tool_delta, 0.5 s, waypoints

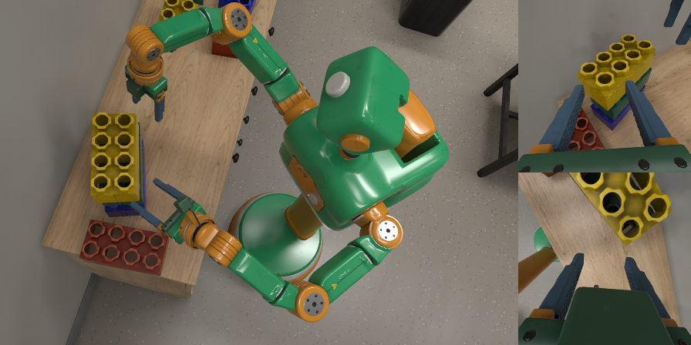R -113 974 480, -5 100 -6, -78 0 63, 56. L -96 970 272, -68 47 56, 63 0 78, 56. Camera 1285, 14 94 32, 99 -14 0

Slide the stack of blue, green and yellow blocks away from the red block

R529449552486522550500 L499501499
